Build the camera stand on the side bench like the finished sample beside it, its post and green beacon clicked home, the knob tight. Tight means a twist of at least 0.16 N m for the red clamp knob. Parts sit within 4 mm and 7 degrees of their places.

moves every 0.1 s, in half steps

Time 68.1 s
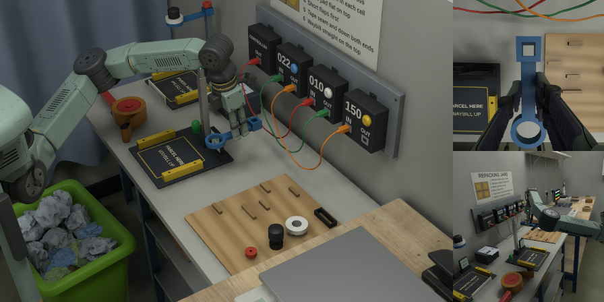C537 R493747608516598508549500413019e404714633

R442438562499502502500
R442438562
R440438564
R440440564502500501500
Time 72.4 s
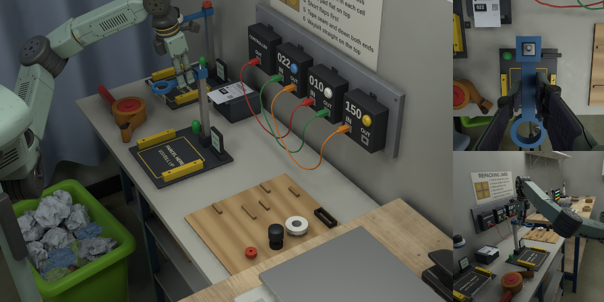C537 R460729643516598508547500412019e368707641

hold
hold
R500500500500500500511
hold
hold
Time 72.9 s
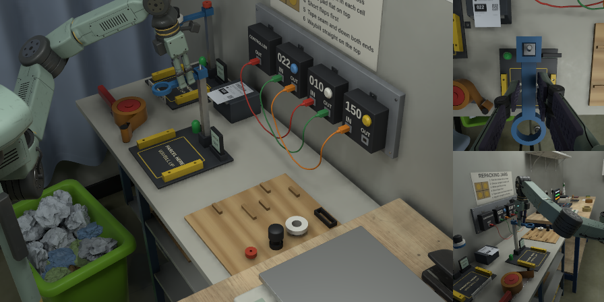C537 R460729643516598508547500412026e368707641

hold
R500496500
R500484500
R504468489
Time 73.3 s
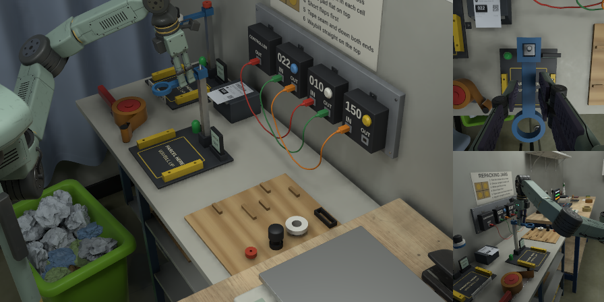C537 R460727643516598508547500412030e369706641

R513452464499500502500
R522452436499500504510
R530470413499500504500
R534492404499500504500
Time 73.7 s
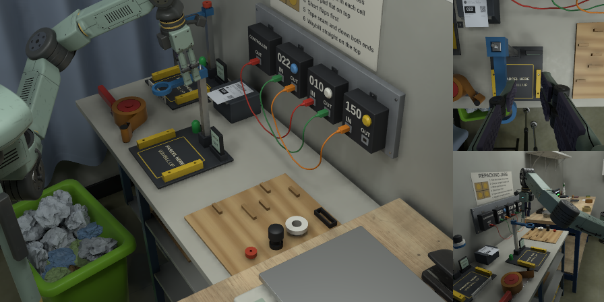C537 R465719629514599507547500412039e376700637

R535506400499500504500
R536516398496500505500
R535526400
R534534402497500503500
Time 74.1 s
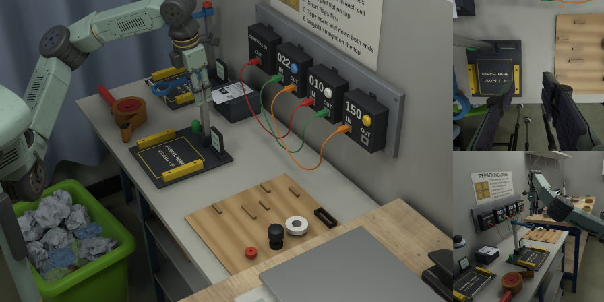C537 R473723608511599506547500412040e386696632

R533540406497500503500
R532546407497500503500e557510482
R532550409497500503500e557514482
R531554411497500503500e559514478
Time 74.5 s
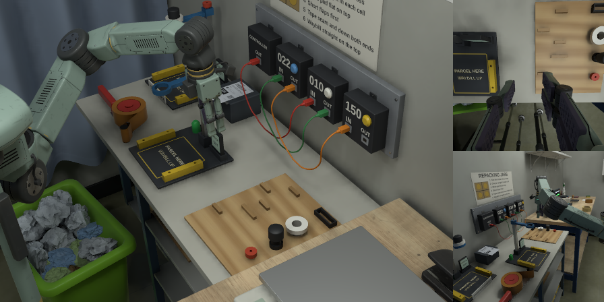C537 R480733588508600504547500412040e398698628

R528554412497500503500
R528554414497500503500
R530556415
R530560413497500503500
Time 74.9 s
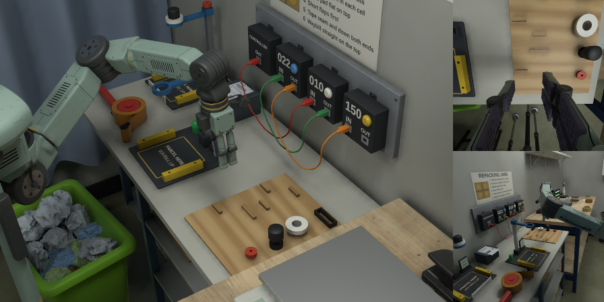C537 R486745570505600503547500412040e411700622

R530562415
R529560417497500503500
R530560415
R529560417497500501500
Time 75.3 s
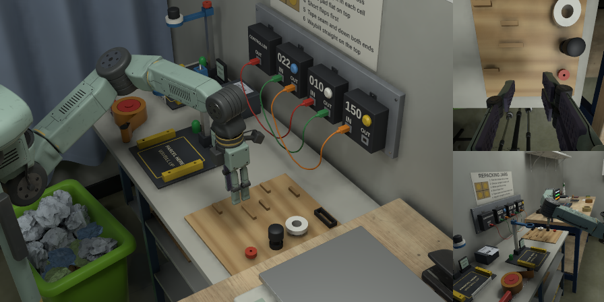C537 R493758552502600502548500412040e424705613

R529560417497500503500
R528560419
R527564423497502501500
R522560438499500502500
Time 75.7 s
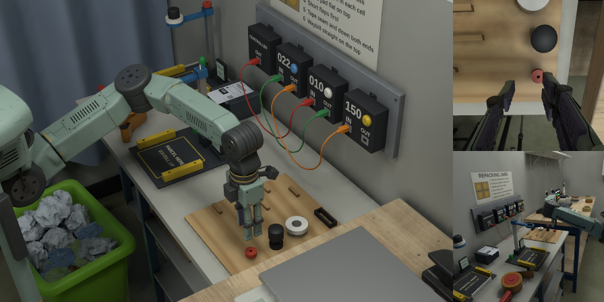C537 R498769537500600500547500412040e435711602

R513550464
R505532487
R501516498
R500504500
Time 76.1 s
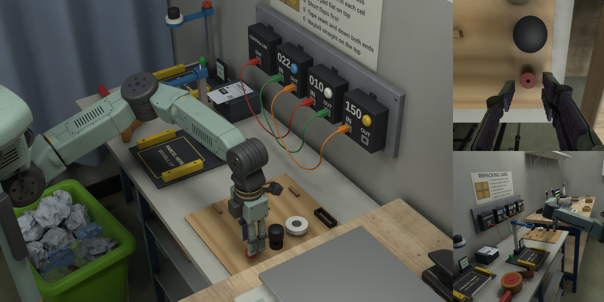C537 R500777532500600500548501412040e439715598

hold
hold
R500506500
R500514500
R500528500
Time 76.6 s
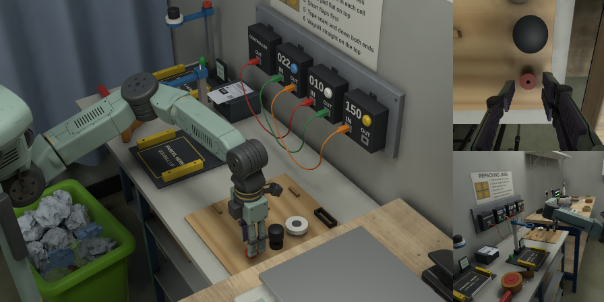C537 R500778532500600500548500412040e439716599

R500534500
R500530500498502499500
R499522502
R499510502
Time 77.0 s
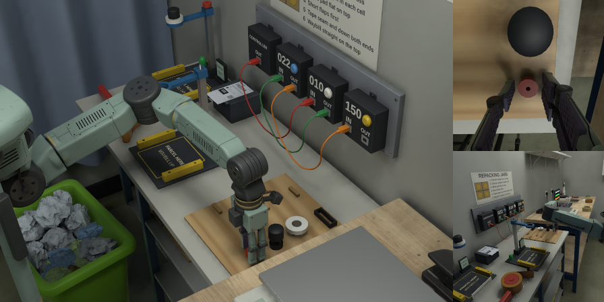C537 R500784532500600500547500412040e439718600

hold
hold
R500500500500500500484
hold
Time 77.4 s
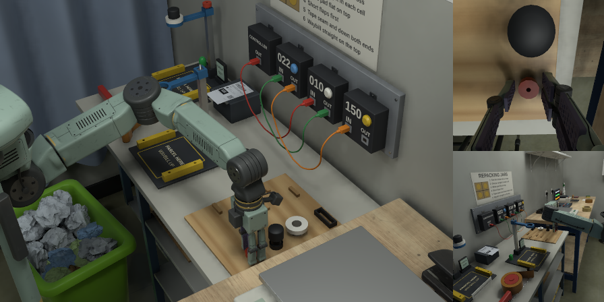C537 R500785532500600500547500412038e439719600

hold
hold
hold
hold
R500492500
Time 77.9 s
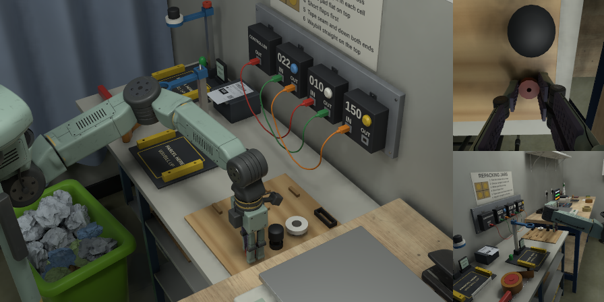C537 R500785532500600500547500412028e439719600

R499476502
R497456516500496500500
R491434537500492500500e479476524
R486428559500488500500e465470539
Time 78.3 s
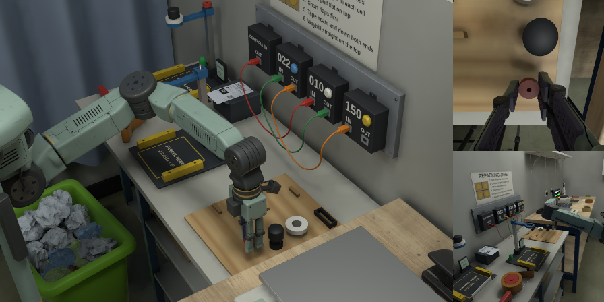C537 R499778535500600500549500413028e437715602

R480432576500486500500
R478438588502482501500
R478442594501482503500
R478450592499482502500
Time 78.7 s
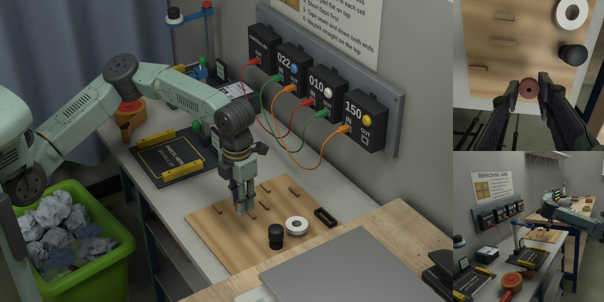C537 R494762554501600500559499420028e426708613

R478452592499482502500
R478450592502482501500
R478448592502482501500
R478448594500480500500
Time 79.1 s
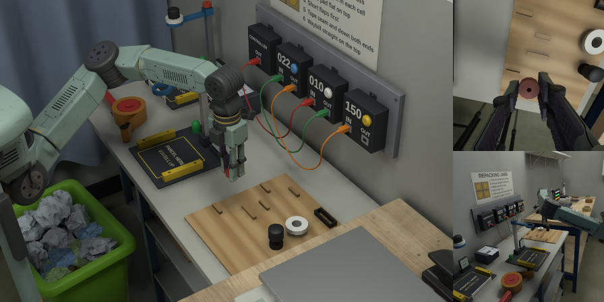C537 R489752573501600500570499428028e414703621

R475448595500480500500
R476450593502482501500
R478450594501482503500
R480450595501482503500
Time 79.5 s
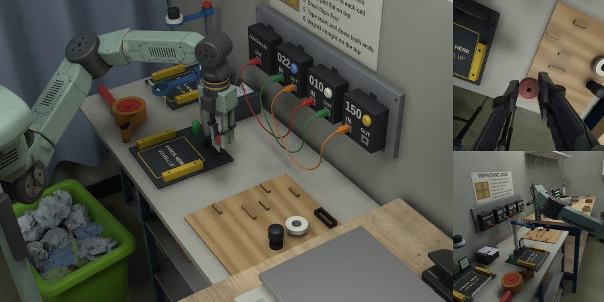C537 R484741593500600500579499439028e402699627

R477448596500482500500
R477448591500482500500
R478448594502480501500
R478450594502480501500
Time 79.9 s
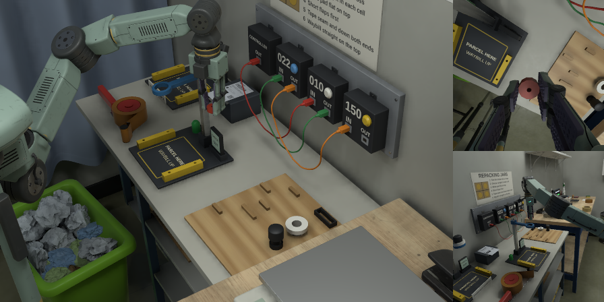C537 R480731610500600499586499448028e394695629

R478450592502482501500
R478448594502482501500
R478452592500482500500
R479454590503482497500
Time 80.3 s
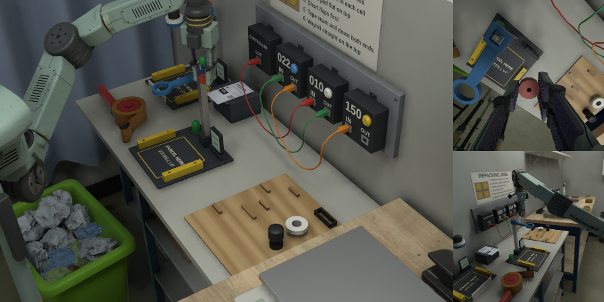C537 R475720630500600500592500461028e391692628

R479458579506484496500
R484476558506488496500
R492502535500494500500
R499516515499498504500
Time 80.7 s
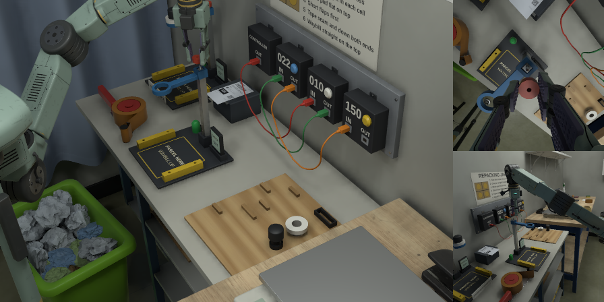C537 R471714646503600501596498471028e389691628

R501512504
hold
hold
hold
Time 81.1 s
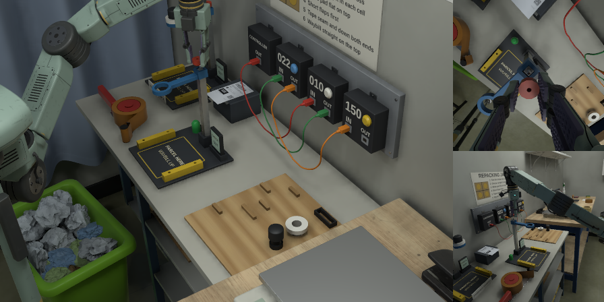C537 R471715646501600501596499471028e390692628

R502500501
R502500505
R503502510497500501500
R504502512
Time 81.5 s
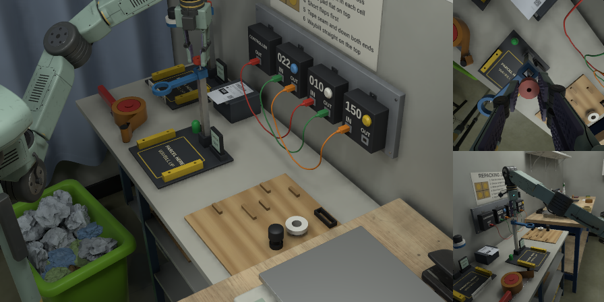C537 R471715648500600500596499471028e391692628

R504502512
R502500511
R501502509
R502504505
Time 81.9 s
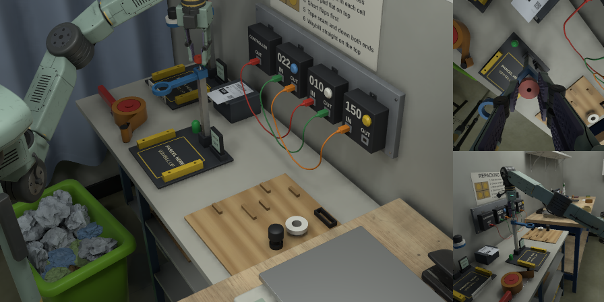C537 R471716650500600500596499471028e392693628

R501508503
R500510500
R500510500
R500508500
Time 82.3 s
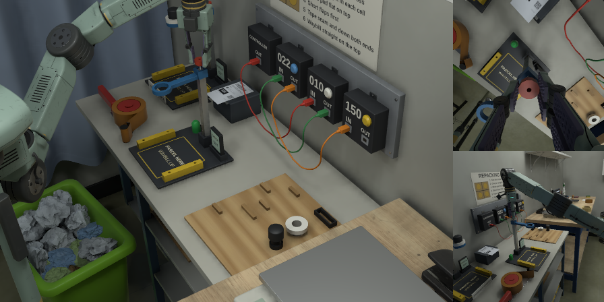C537 R472718650501600500596499471028e392693628

R500510500
R500510500
R500510500
R500510500
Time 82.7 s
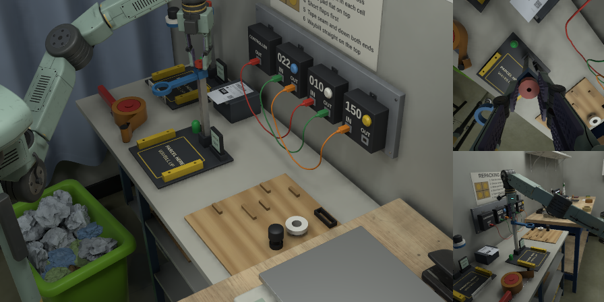C537 R472720650500600500596500471028e391694629

R500508500
R500508500
hold
hold
R500506500499510502500
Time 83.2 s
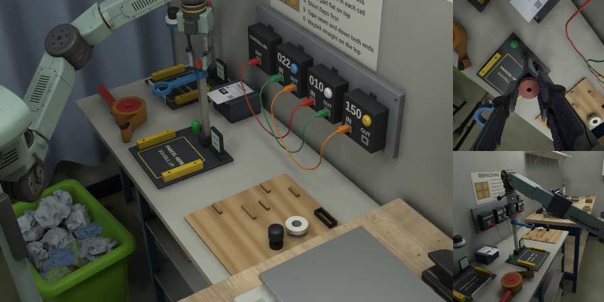C537 R472720650501600500595499470028e391694629

R500502500499524502500
R500502500500558500500
R500502500502590501500
R500502500502604501500
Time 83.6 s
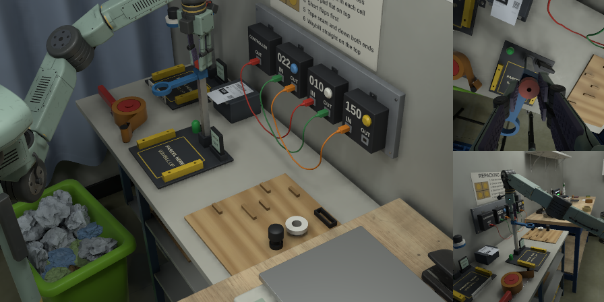C537 R472720650500600500571500430028e391696630

R500502500502608501500
R500502500502610501500
R500502500502610501500
R500502500502612501500
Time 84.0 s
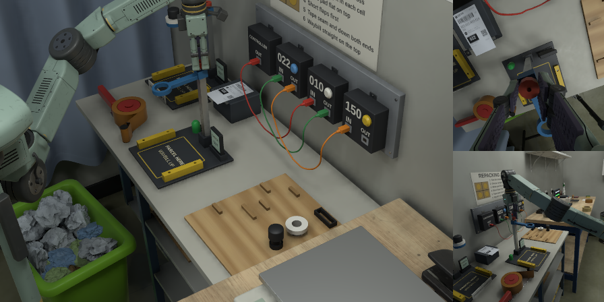C537 R472720650501600500501500400028e392698631

R498502499502610501500
R498502499502610501500
R498502499502608501500
R497502501502608501500e497502503
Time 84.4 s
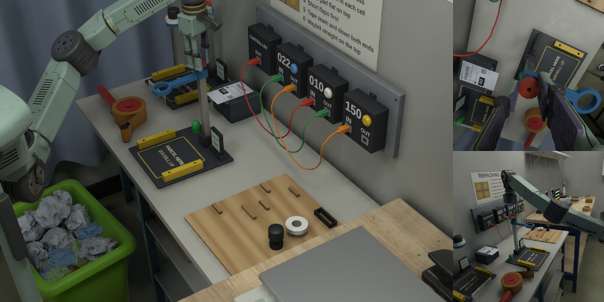C537 R472720650501600500430501429028e393700632

R497502501502608501500
R497502501502610501500e497498501
R497502501502610501500
R497502501502608501500e498498499
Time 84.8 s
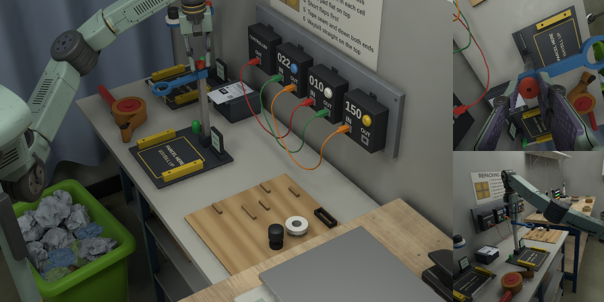C537 R472720650501600500400501500028e393700632

R499502502502608501500
R499500502502610501500e498498499
R499500502502606501500
R497500501502606501500e497498501
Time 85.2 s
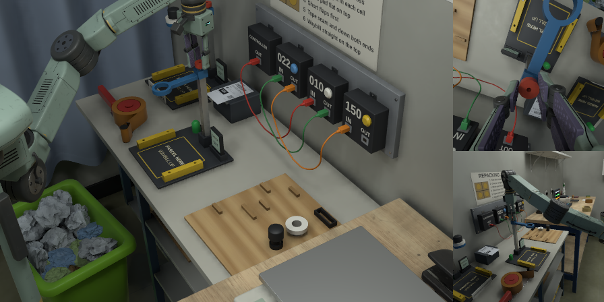C537 R472720650501600500430501571028e393700632

R499500502502600501500
R499500502502562501500
R499500502500524500500
hold
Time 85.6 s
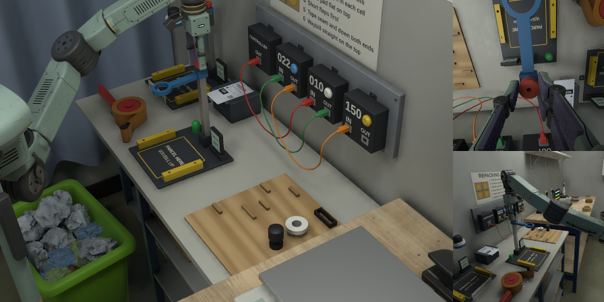C537 R472720650501600499462501592028e393701633

hold
R499500502502490501511
R499498502500474500500
R499498502500440500500
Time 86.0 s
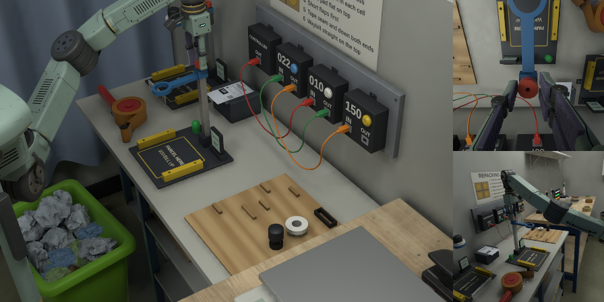C537 R472720650501600499450501586035e393701633

R500500500499408502500e494484492
R501500498499392502500
R500498500497390501500
R500500500498388499500
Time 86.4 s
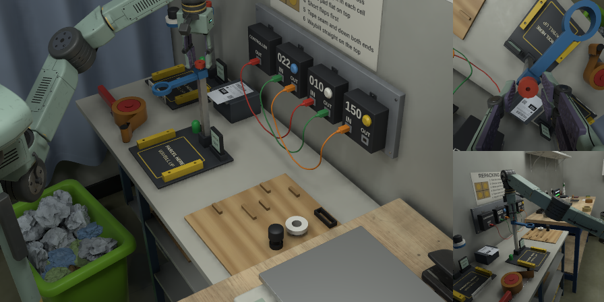C537 R472720650501600499403501526039e392697631

R500500500497390501500
R500500500499392502500
R500500500499390502500
R500500500498390499500
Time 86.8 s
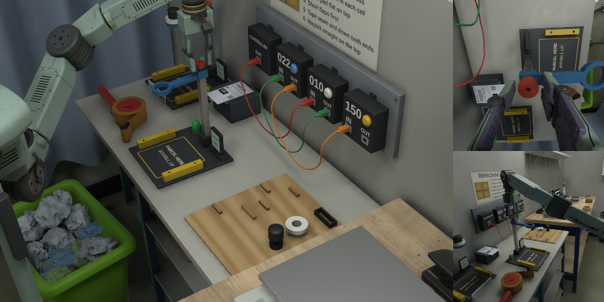C537 R472720650500600499410500457039e391695630

R500498500498390499500
R500500500497388501500
R500500500497390501500
R500500500497390501500
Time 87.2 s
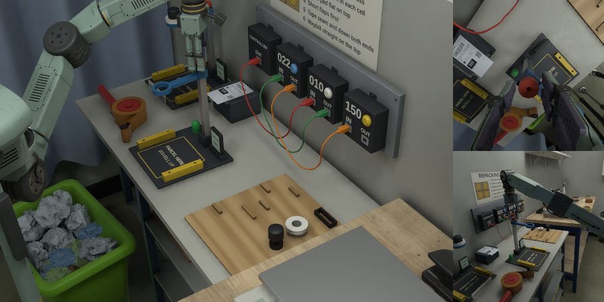C537 R472720650501600498478499403039e390692628

R500500500499390502500e499496497
R500500500499388502500
R501500498497390501500e499504504
R500498500498388499500
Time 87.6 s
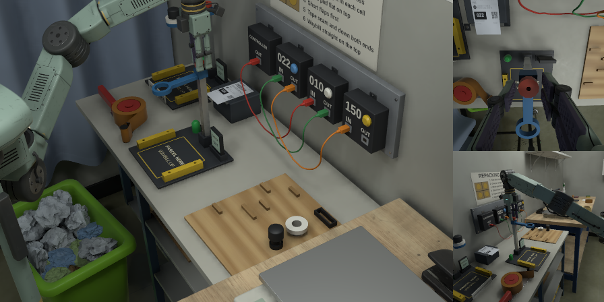C537 R472720650502600498556498417039e390691628

R500500500499390502500e499504502
R500500500499390502500e501506503
R500502500497390501500
R499502502497392501500e499502502
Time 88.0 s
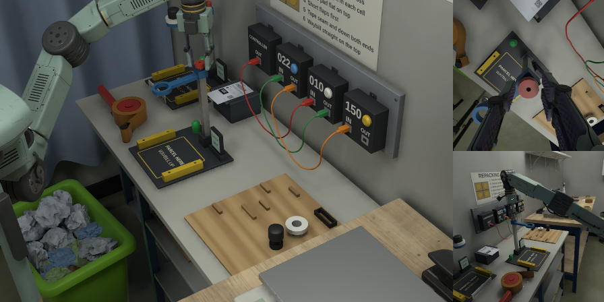C537 R472720650502600499599498483039e389692628

R500500500497390501500
R500500500497390501500e498498499
R500500500499390502500e501504503
R500500500499390502500
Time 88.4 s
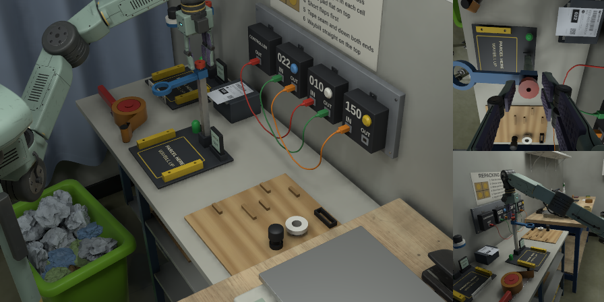C537 R472720650502600499581499559039e389692629

R500500500497388501500
R500498500498388499500e498490493
R500498500500398500485
Re502502501
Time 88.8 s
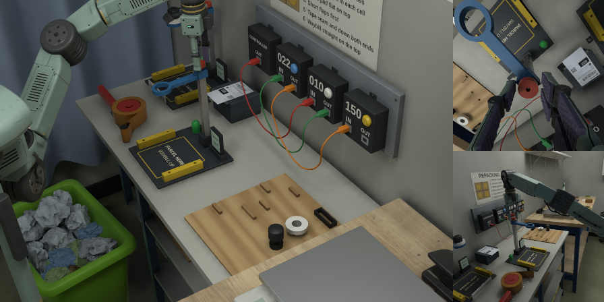C537 R472720650502600500518500598036e389690627

R500500500500500500500
R500502500500554500500
R499502502500592500500
R499502502503610499500
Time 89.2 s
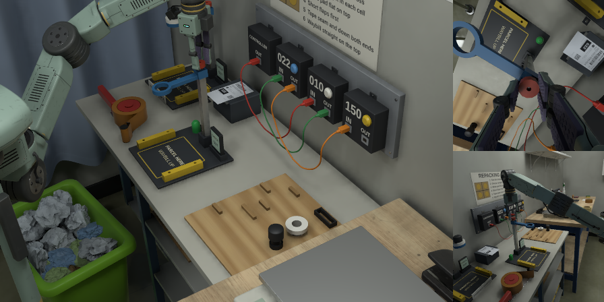C537 R472720650502600499550500587028e390692629

R500502500503614499500
R500502500503610499500
R502502501503614499500
R502502501503614499500
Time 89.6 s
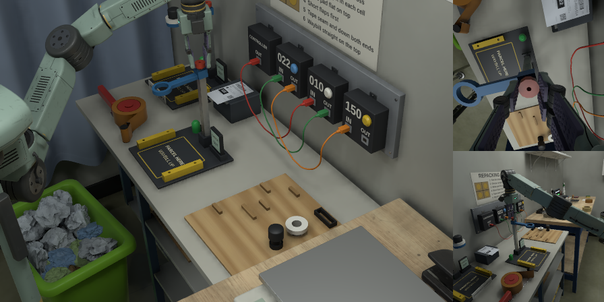C537 R472720650501600499599499512028e391695630

R500500500503610499500
R500500500501610498500
R500500500501612498500
R500500500501612498500
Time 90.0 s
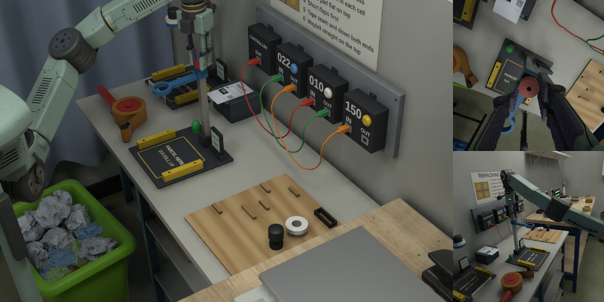C537 R472720650501600499577498436028e392698631

R500500500501610498500
R500500500501612498500
R500500500501608498500e499502502
R500500500501582498500
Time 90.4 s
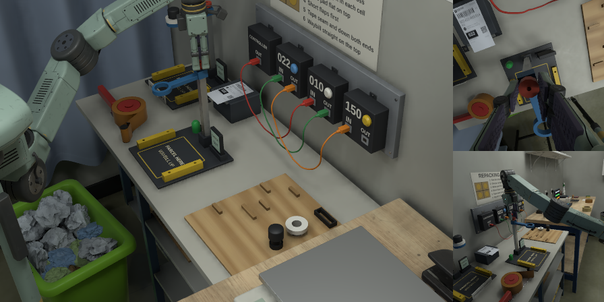C537 R472720650501600498509498400028e393700632

R500500500501552498500
R500500500500540500500
R500500500502536501500
R500500500503536499500e496496499
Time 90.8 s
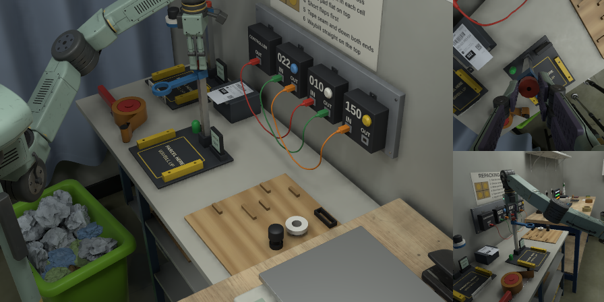C537 R472720650501600498480499402028e393700632

R500500500501542498500
R500500500501568498500
R500500500503594499500e498496499
R500500500503606499500
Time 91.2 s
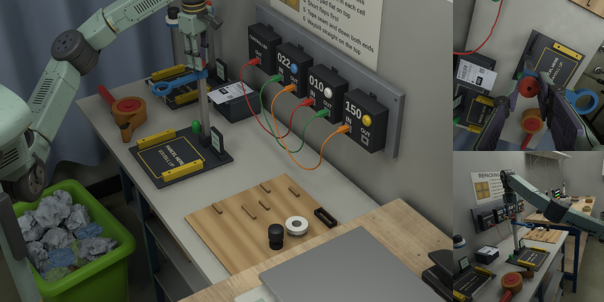C537 R472720650501600498431499428028e393700632

R498500499503610499500e498496499
R500500500503610499500
R498500499503610499500e496498501
R498500499503614499500
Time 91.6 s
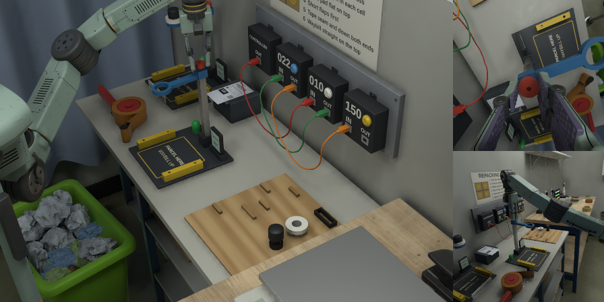C537 R472720650500600499400500499028e393700632

R498500499501614498500e496500501
R498500499501612498500
R497500501501612498500e496500501
R497500501503610499500
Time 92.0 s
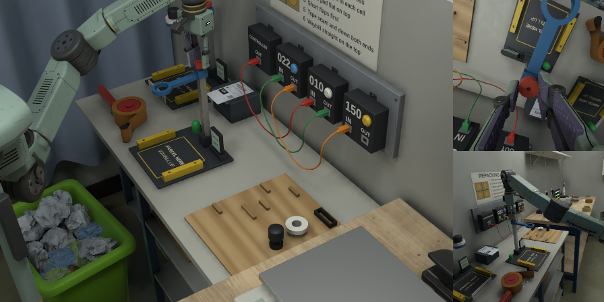C537 R472720650501600499431501572028e393700632

R497500501503604499500
R499500502501568498500e497500501
R499500502500526500500
hold
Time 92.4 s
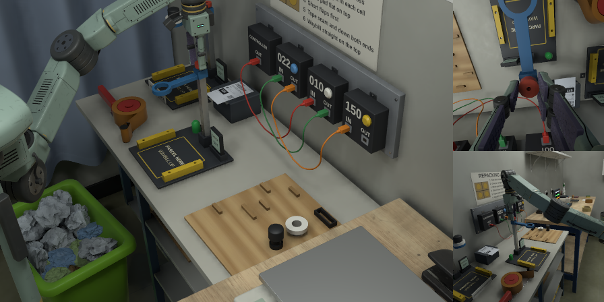C537 R472720650501600499466501594028e393700632

hold
R497500501500488500511
R497502501500474500500
R499502502499440502500
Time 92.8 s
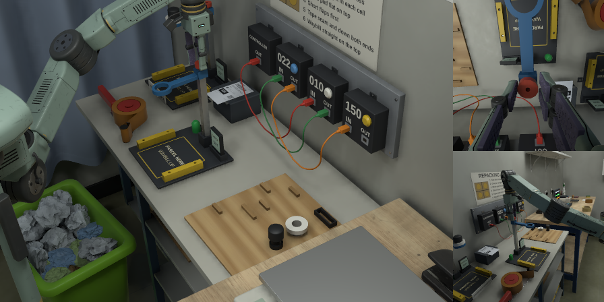C537 R471720650501600499453501588035e392700632

R500500500499408502500
R501498498500392500500
R500500500500388500500
R500500500497388501500
